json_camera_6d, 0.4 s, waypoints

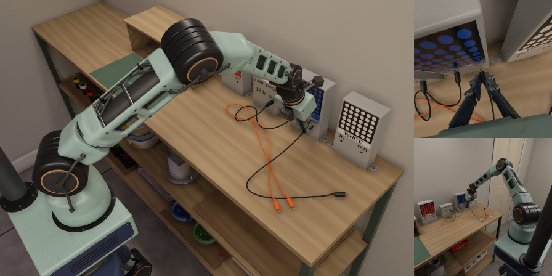R 311 -35 1165, 40 44 80, 64 49 -59, 13. Base. Camera 876, -8 -72 -69
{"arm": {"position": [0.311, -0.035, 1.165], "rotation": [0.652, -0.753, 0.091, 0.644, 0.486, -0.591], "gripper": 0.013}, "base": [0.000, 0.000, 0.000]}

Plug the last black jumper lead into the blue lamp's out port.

{"arm": {"position": [0.321, -0.043, 1.172], "rotation": [0.647, -0.758, 0.080, 0.644, 0.488, -0.589], "gripper": 0.000}, "base": [0.000, 0.000, 0.000]}
